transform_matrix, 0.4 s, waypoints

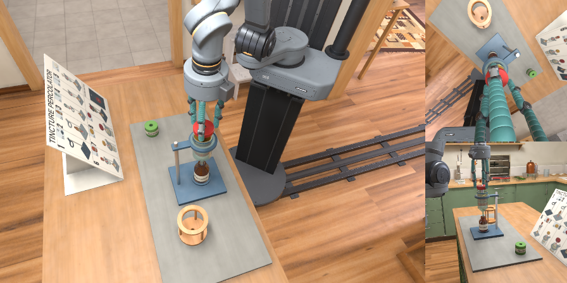R 514 -86 1138, 0 0 -100, 74 -67 0, 56. Camera 978 138 1723, -57 -24 -78, -45 89 6
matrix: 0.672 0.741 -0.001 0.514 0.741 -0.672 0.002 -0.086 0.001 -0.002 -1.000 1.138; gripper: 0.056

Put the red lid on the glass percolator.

matrix: 0.674 0.739 -0.004 0.515 0.739 -0.674 0.000 -0.086 -0.002 -0.003 -1.000 1.117; gripper: 0.054
